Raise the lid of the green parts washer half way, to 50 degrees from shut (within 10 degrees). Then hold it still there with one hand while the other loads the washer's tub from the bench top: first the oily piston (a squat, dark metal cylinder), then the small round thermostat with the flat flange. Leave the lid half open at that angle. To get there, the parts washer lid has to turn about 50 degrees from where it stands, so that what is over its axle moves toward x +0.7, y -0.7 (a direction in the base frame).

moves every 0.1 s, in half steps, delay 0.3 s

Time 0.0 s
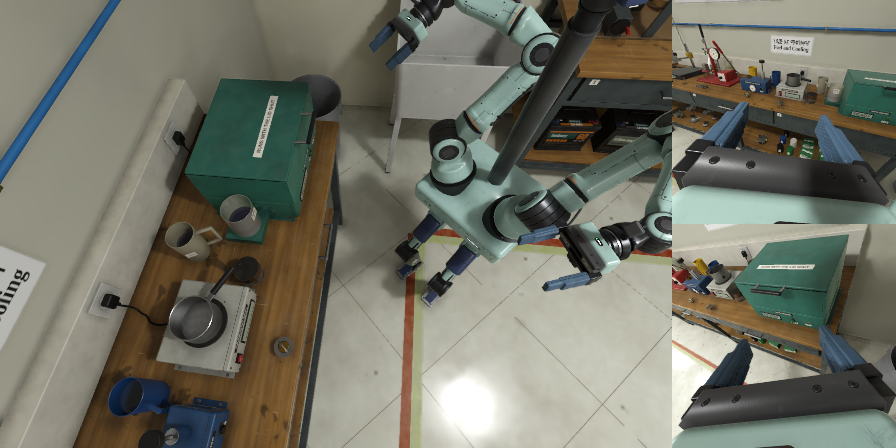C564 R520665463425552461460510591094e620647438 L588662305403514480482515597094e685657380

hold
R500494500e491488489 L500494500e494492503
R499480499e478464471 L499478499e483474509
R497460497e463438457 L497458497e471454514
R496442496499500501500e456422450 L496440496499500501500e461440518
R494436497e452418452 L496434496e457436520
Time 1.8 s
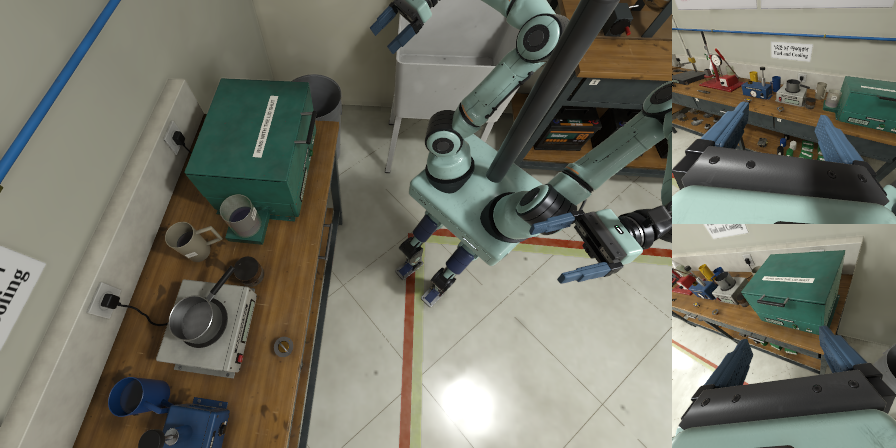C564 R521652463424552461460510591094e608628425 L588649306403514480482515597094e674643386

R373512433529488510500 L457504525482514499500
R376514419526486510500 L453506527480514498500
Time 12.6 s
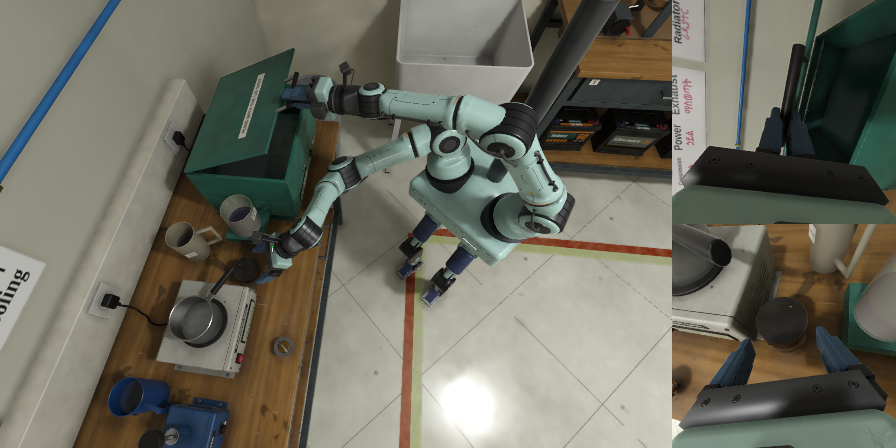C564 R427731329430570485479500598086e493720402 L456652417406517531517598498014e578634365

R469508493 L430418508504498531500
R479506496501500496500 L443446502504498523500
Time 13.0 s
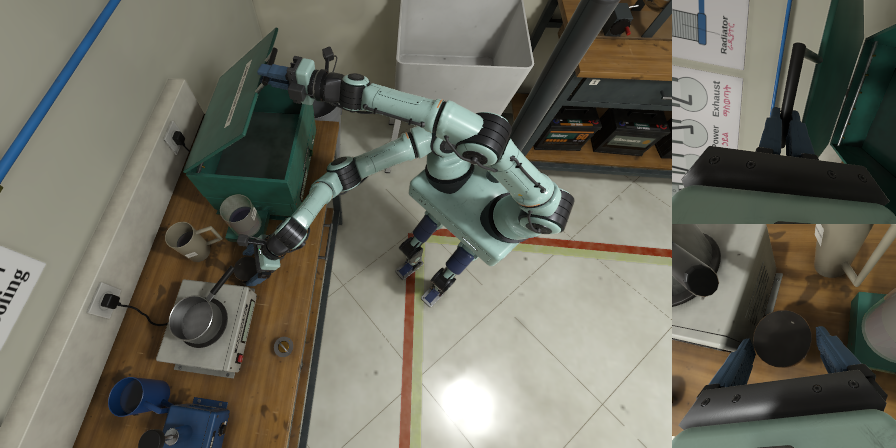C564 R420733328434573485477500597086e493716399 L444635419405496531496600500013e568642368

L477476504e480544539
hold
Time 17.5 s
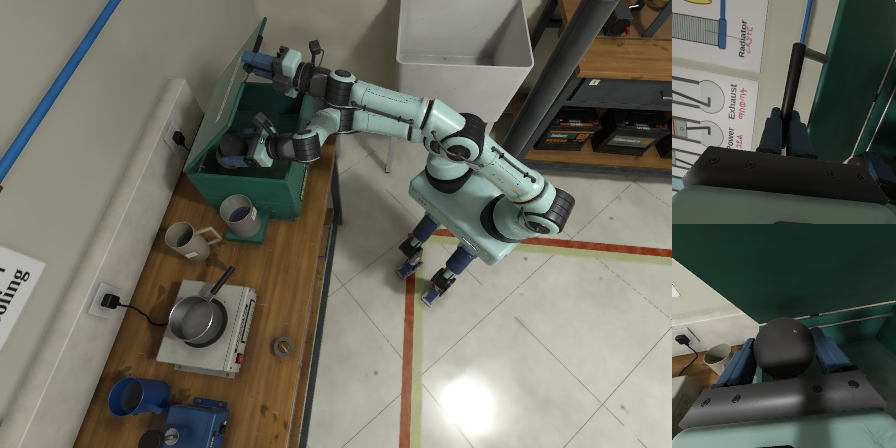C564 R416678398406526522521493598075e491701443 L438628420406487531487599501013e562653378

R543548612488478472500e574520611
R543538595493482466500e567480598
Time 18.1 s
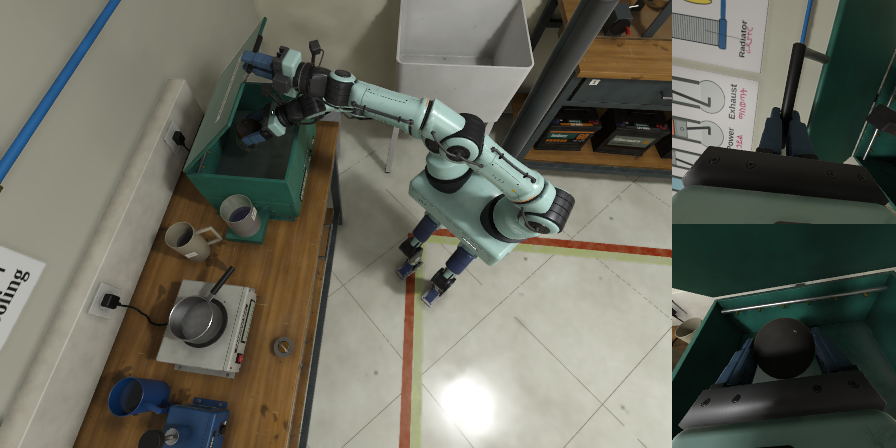C564 R421692425411546503503501600075e506712469 L438628420406487531487599501013e562653377

R502552530502498463500
R499566518502500472500
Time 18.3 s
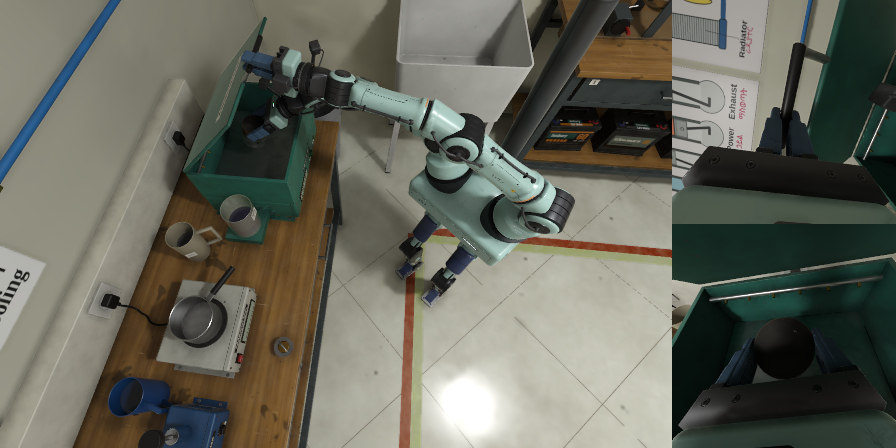C564 R423694430418557500501501600075e509707475 L438628420406487531487599502013e562653377

R498574511502500480500
R497566506
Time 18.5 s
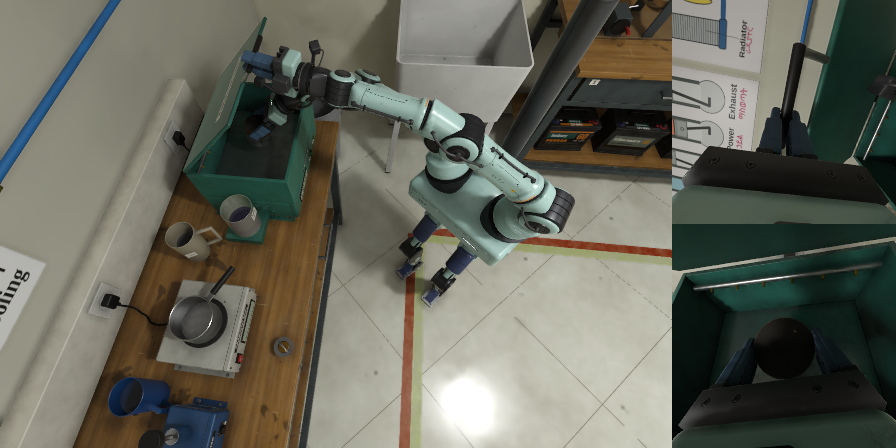C564 R424697433425566500501500600075e511702477 L438628420406487531487599502013e562653377

R497552503500500494500
R499528501
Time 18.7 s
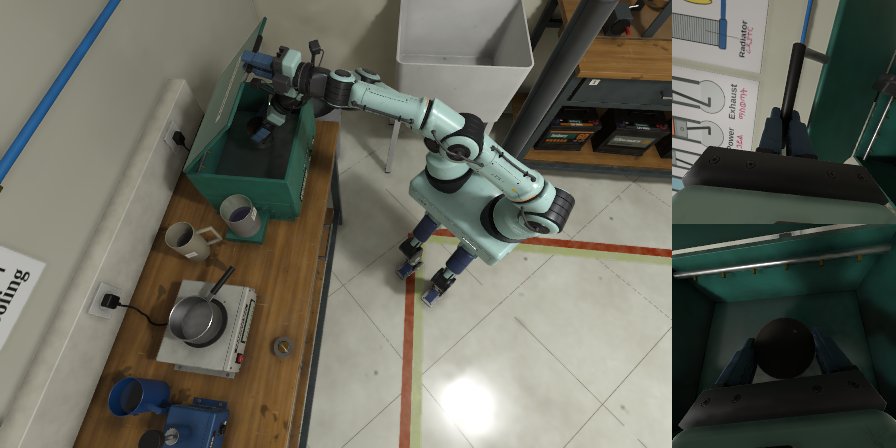C564 R423703434430571500500500600075e511701477 L438628420406487531487599502013e562654378

hold
hold
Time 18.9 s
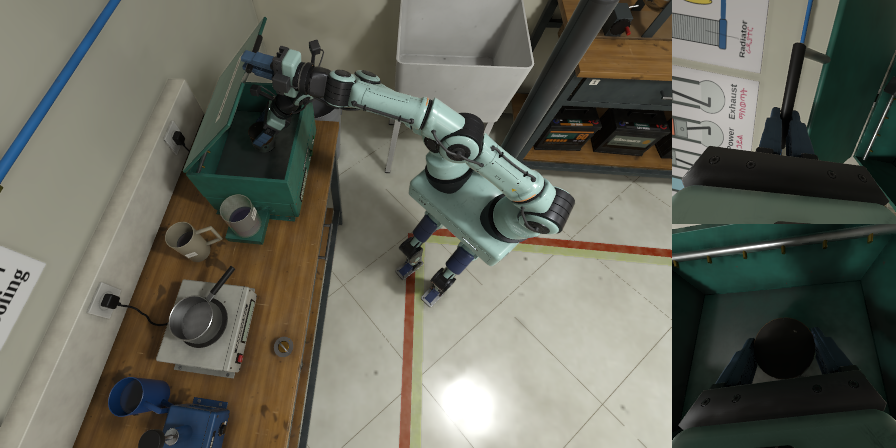C564 R423708435432574501500499600075e511703477 L438628420406487531487599502013e562654378

hold
R500500500500500500519
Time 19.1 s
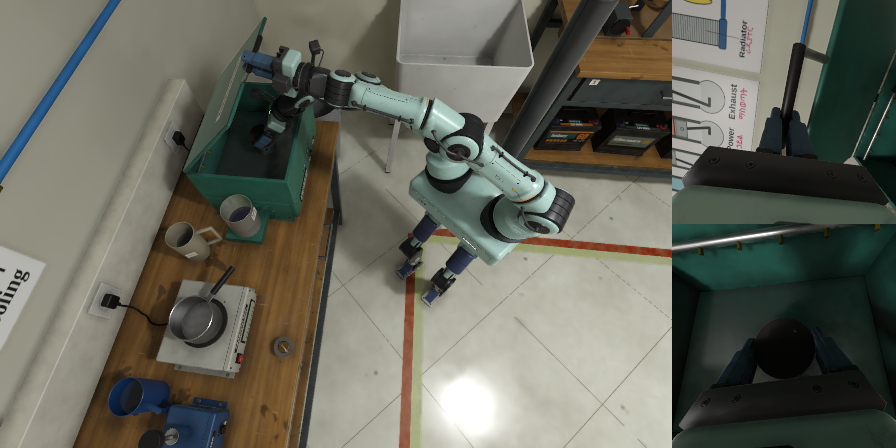C564 R423711435433574500500500600075e511704477 L438628420406487531487599502013e562654378

hold
hold
hold
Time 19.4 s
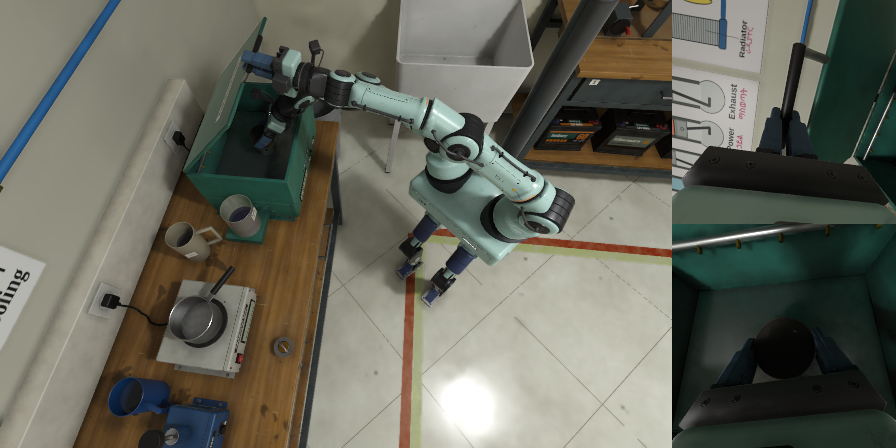C564 R423711435433574500500500600075e511705477 L438628420406487531487599502013e562654378

hold
hold
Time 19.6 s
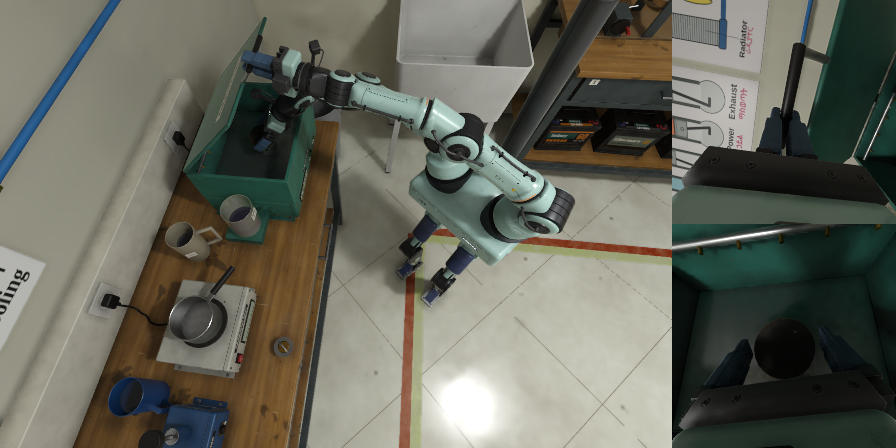C564 R423711435433574500500500600094e511705477 L438628420406487531487599502013e562654378

R500478500499498504500
R498456496499498510500
R497436486498496517500
R496430475497492524500e499494499
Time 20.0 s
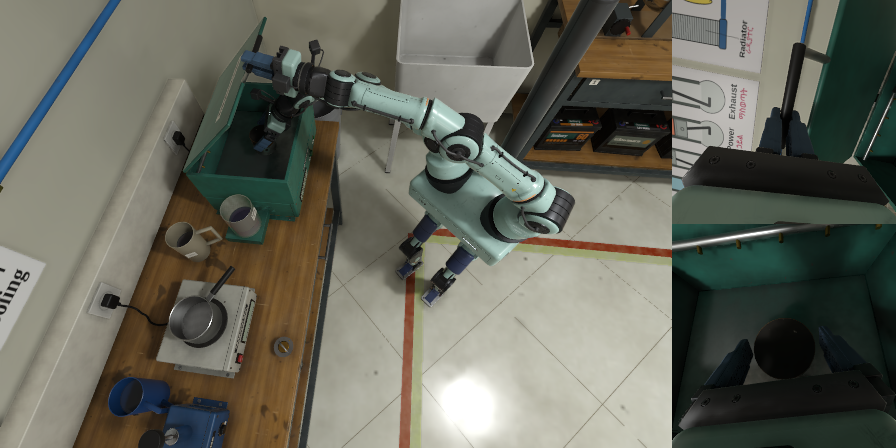C564 R423711435433574500500500600094e511705477 L438628420406487531487599502013e562654378

R494430456494488533500
R492430438491484538500
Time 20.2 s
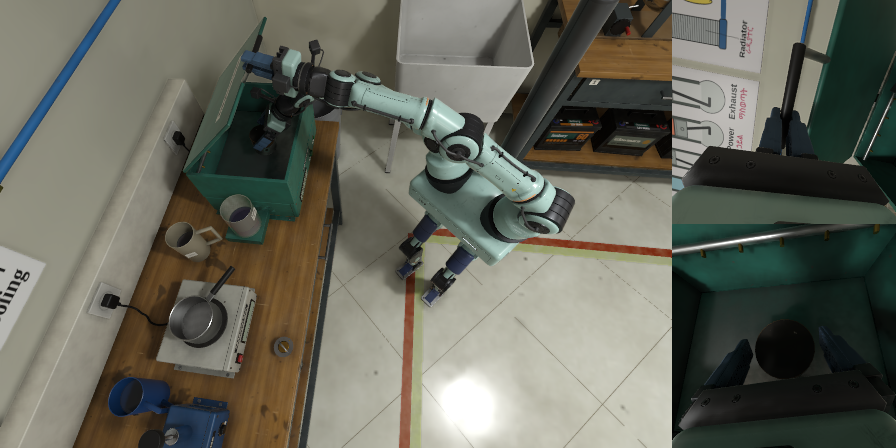C564 R423709435432573500500500600094e511704477 L438628420406487531487599502013e562654378

R490434417489482544500
R488438398489478544500
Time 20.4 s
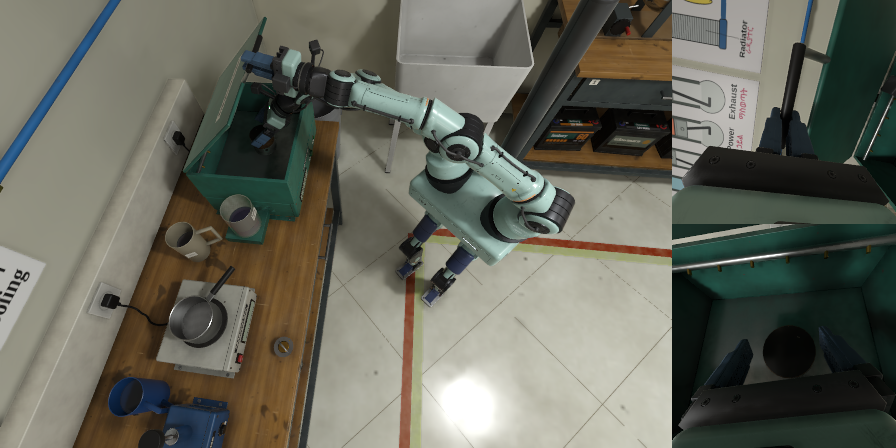C564 R423703433428569498499501600094e511702477 L438628420406487531487599502013e562654378

R488444379487476543500
R489450363488472539500e465528453
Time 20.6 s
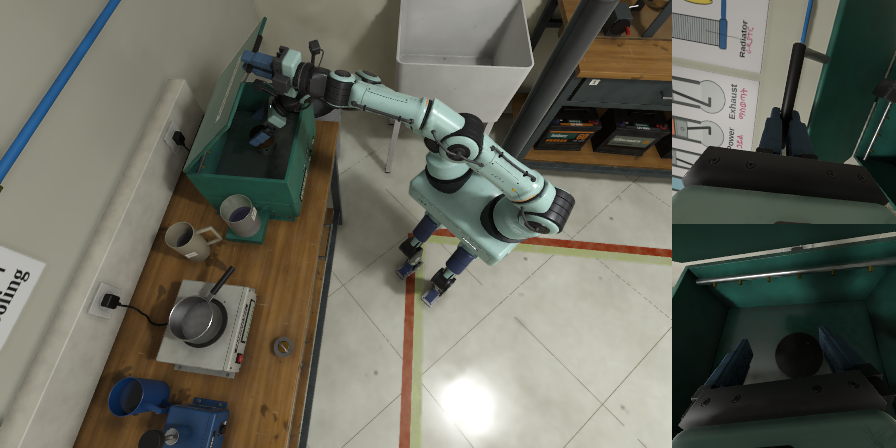C564 R422698429422562494495502600094e511704477 L438628420406487531487599502013e562654378

R491458352491470533500e457524443
R496464346492470526500e454514435
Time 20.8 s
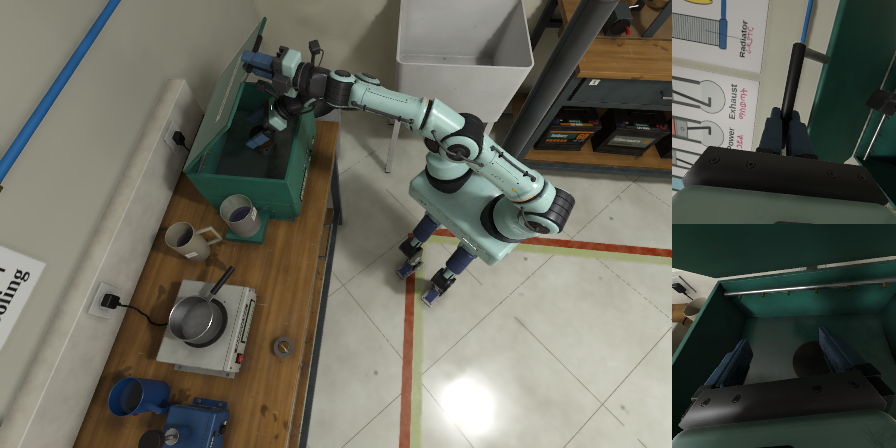C564 R421693422415552488489504599094e510705476 L438628420406487531487599502013e562654378

R506472344498470517500e454502432
R516478345499468510500
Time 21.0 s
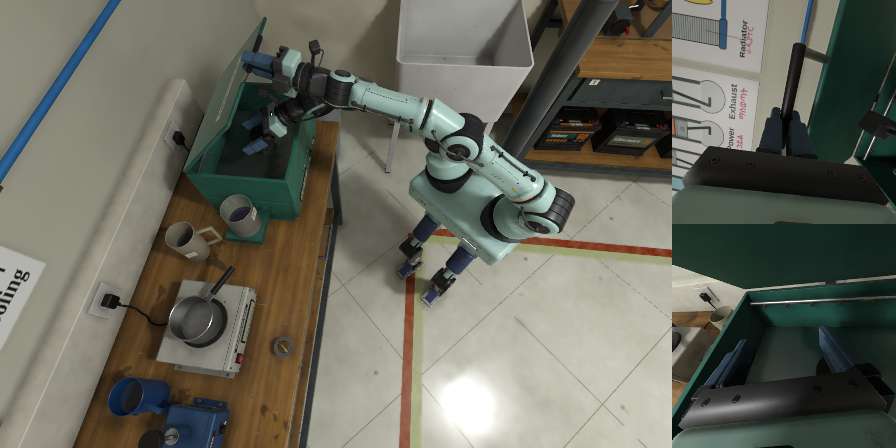C564 R420689412411542481481506598094e508707473 L438628420406487531487599502013e562654378

R526486346504468504500
R536492347507468498500
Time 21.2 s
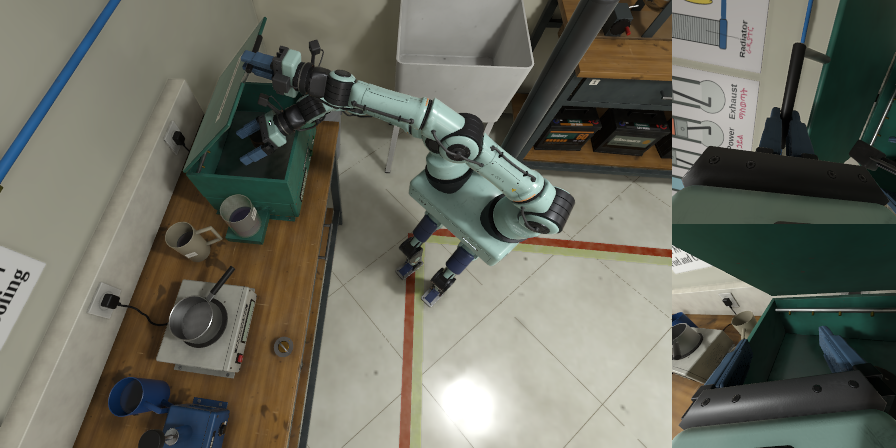C564 R419686400410534473473506596094e504709468 L438628420406487531487599502013e562654378

R543500349510470495500e461472422
R549510351511474491500e462472418
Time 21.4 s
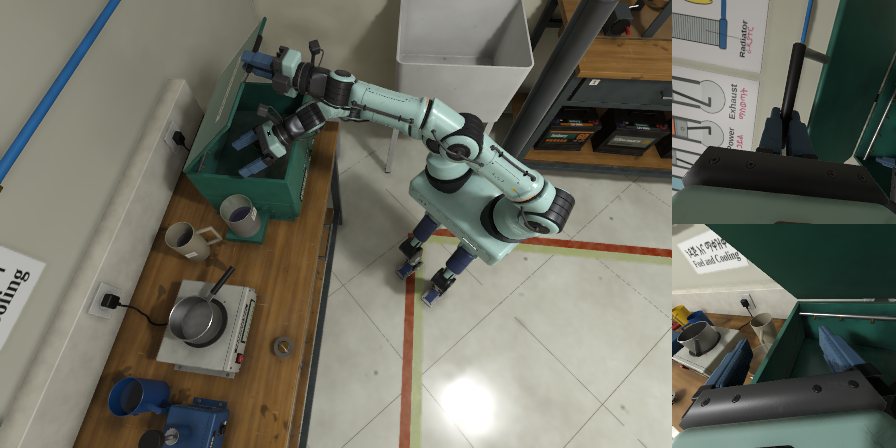C564 R420684388411531465465505594094e500709463 L438628420406487531487599502013e562654379

R553520355512476487500e466474411
R555528357515478484500e467472406
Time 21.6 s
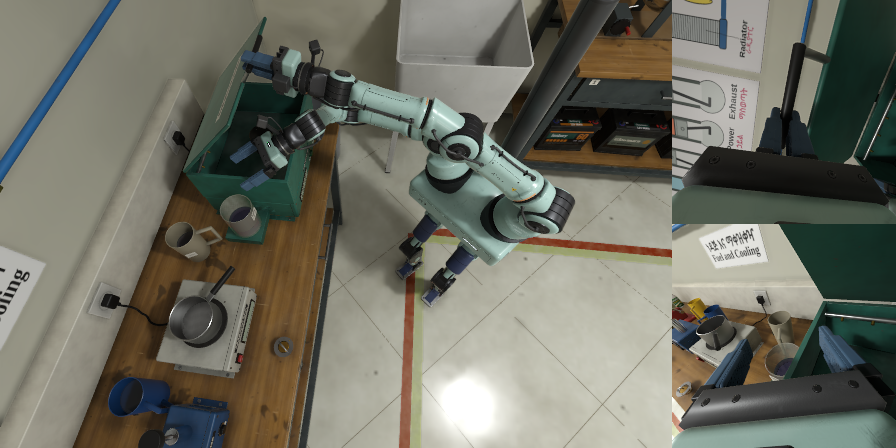C564 R422683376415531458457504590094e497707457 L438628420406487531487599502013e562654379

R554538361516482482500e473474400
R554542364516484482500e478478397
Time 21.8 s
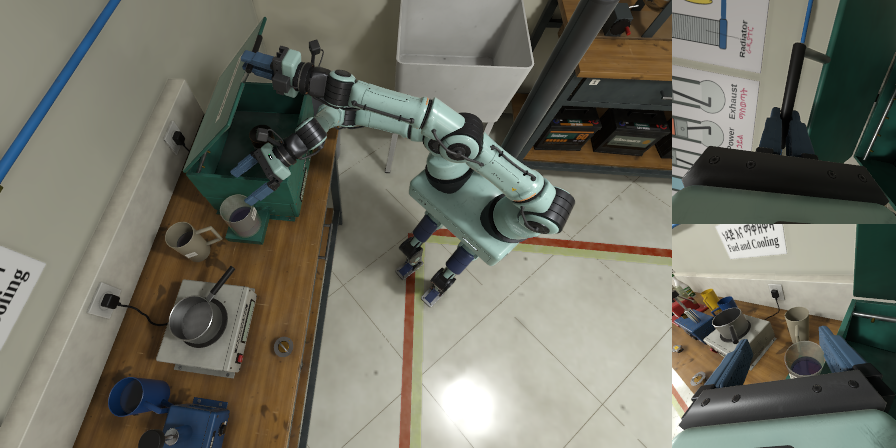C564 R426683364419534452450502587094e494704451 L438628420406487531487599502013e562654379

R554552364515484484500e484484394
R551556367514486483500e488490393
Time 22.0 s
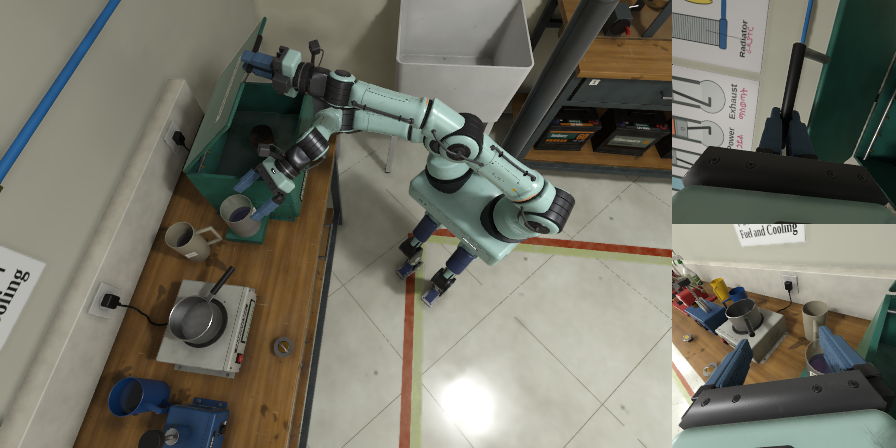C564 R429684356422537450446501584094e491702444 L438628420406487531487599502013e562654379

R548560367514486483500e494496390
R547564368514486483500e499498387
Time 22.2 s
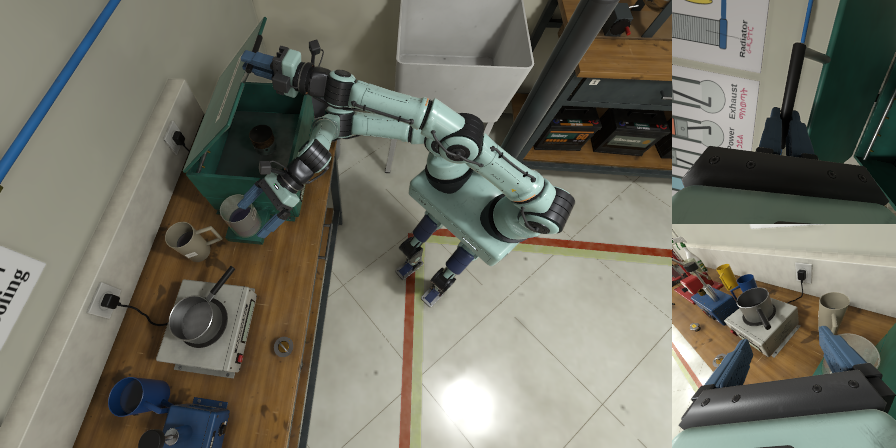C564 R433687345426543448442500582094e489700436 L438628420406487531487599502013e562654378

R545572370515486484500e505504387
R543576373515488484500e513506386 Le499506504
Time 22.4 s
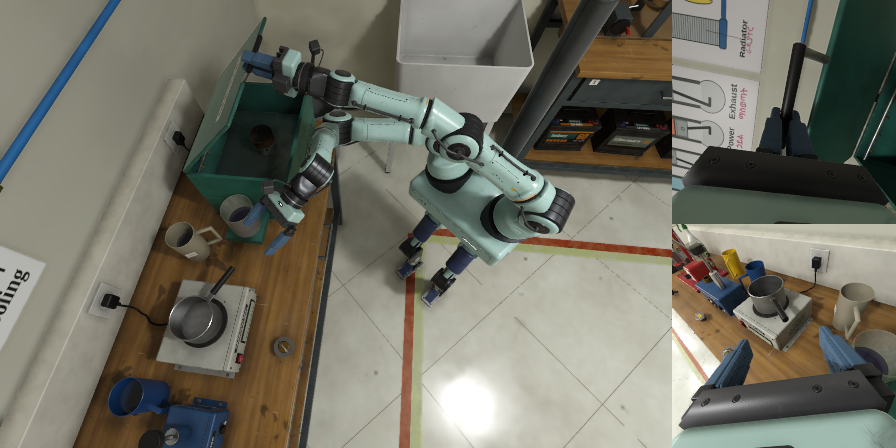C564 R438693332432550446438500578094e488699428 L438628420406487531487599502013e562654379

R538578374515488484500e520508385
R537582376515490484500e527510383
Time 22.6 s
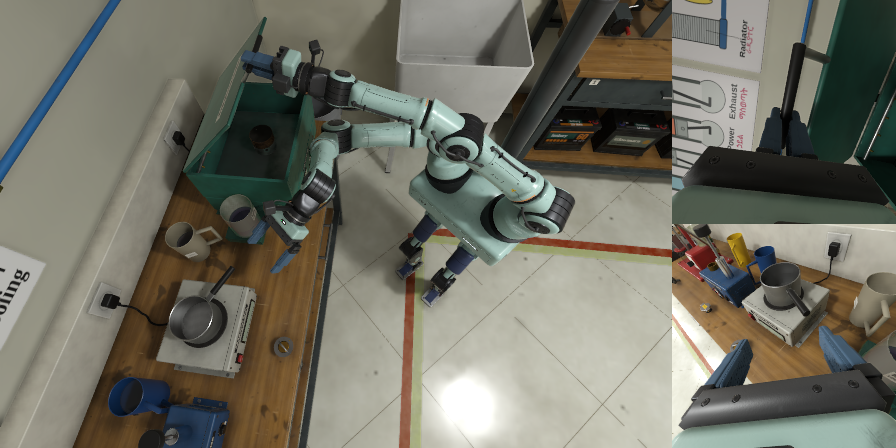C564 R441696324435554446436500577094e488699419 L438628420406487531487599502013e562654378

R534584379515490484500
R534586381514490485500
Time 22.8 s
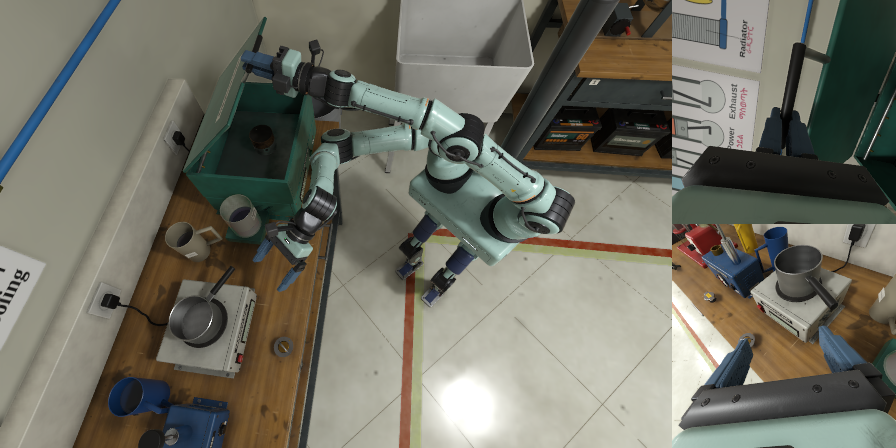C564 R445703311441560446433500574094e488699410 L438628420406487531487599502013e562653378

R530580391512490487500
R525570409511492488500
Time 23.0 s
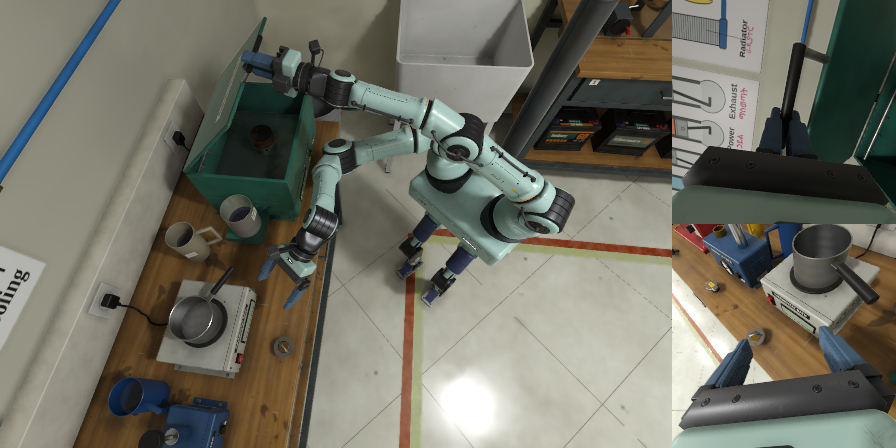C564 R448709301445565447430500572094e490700401 L438628420406487531487599502013e562654378

R516546439
R509524467
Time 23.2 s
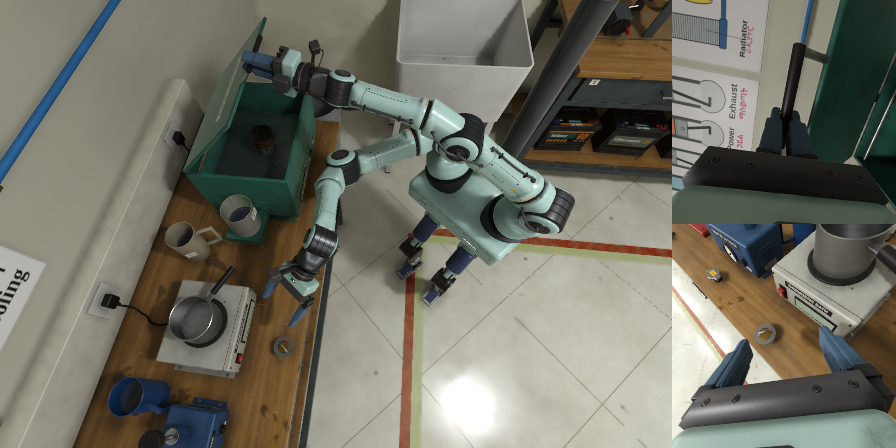C564 R450714294448568448429500570094e493700391 L438628420406487531487599502013e562653378

hold
R500502497
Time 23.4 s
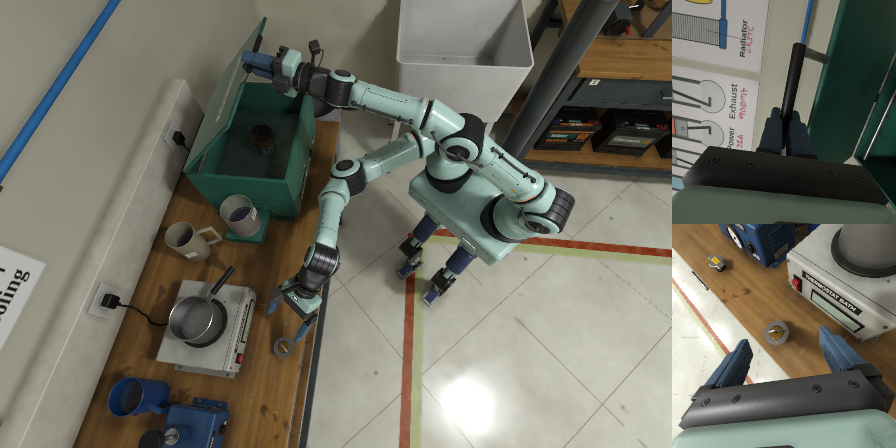C564 R453722284453573450427500568094e497701383 L438628420406487531487599502013e562653378

hold
hold
